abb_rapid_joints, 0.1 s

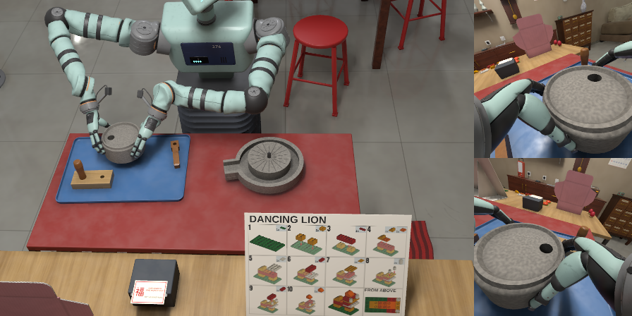R joints 94 115 -95 131 -111 25 -117, 482 -321 69, 8 51 -86, 98 -17 -1, 81, tips 11 -14 102, 18 95 101, 4 89 105. L joints 98 14 -69 94 64 -86 134, 497 -219 70, -3 -51 -86, -100 7 -1, 81, tips 10 14 102, 18 -92 103, 3 -90 105. Torso joints 130. Base. Camera 1808 285 1383, -69 -9 -72, -7 100 -6
T_ROB_R: MoveAbsJ [94.1,115.5,-94.7,130.7,-110.6,25.3,-117.3], vmax, fine, tool0;
T_ROB_R: g_MoveTo 80.6;
T_ROB_R: Set_thumb [11.0,-13.9,101.8];
T_ROB_R: Set_index [18.2,95.4,101.2];
T_ROB_R: Set_middle [3.5,89.5,105.0];
T_ROB_L: MoveAbsJ [98.2,14.3,-69.2,93.7,63.8,-86.1,134.4], vmax, fine, tool0;
T_ROB_L: g_MoveTo 80.6;
T_ROB_L: Set_thumb [10.4,14.0,101.8];
T_ROB_L: Set_index [17.8,-92.2,103.0];
T_ROB_L: Set_middle [3.4,-89.5,105.2];
Set_torso [130.0];
Set_base [0.0,0.0,0.0];

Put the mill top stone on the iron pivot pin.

T_ROB_R: MoveAbsJ [95.7,111.9,-91.3,134.0,-119.8,31.2,-107.3], vmax, fine, tool0;
T_ROB_R: g_MoveTo 78.8;
T_ROB_R: Set_thumb [38.0,15.0,104.8];
T_ROB_R: Set_index [25.8,72.7,106.9];
T_ROB_R: Set_middle [3.3,89.7,104.7];
T_ROB_L: MoveAbsJ [98.1,18.1,-67.8,98.5,66.6,-88.9,136.5], vmax, fine, tool0;
T_ROB_L: g_MoveTo 77.3;
T_ROB_L: Set_thumb [40.4,-14.5,103.6];
T_ROB_L: Set_index [23.8,-69.7,108.2];
T_ROB_L: Set_middle [3.4,-89.5,105.3];
